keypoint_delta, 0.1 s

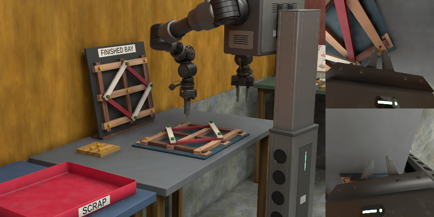R 402 500 2540, 0 100 0, 95 0 -32, 33. L 119 549 2463, 0 100 -1, -24 1 97, 14. Base. Camera 1432, 0 21 98, 100 0 0

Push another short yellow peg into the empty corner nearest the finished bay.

R499500499 L503514502504499489497500516 B500500500
